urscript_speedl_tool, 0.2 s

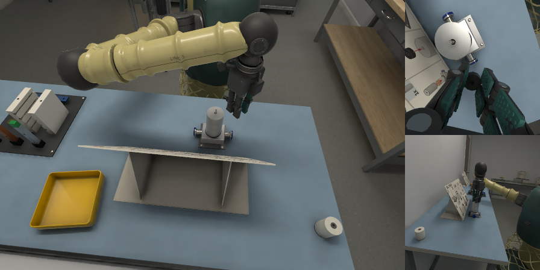R 121 470 421, -1 100 0, 77 0 64, 21. Base. Camera 1504, 2 83 56, 100 -3 0

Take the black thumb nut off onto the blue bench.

speedl(in_tool([-0.108, 0.128, 0.143, 0.00, 0.01, 1.79]), a=5)
rq_move(228)
set_base([0.000, 0.000, 0.00])
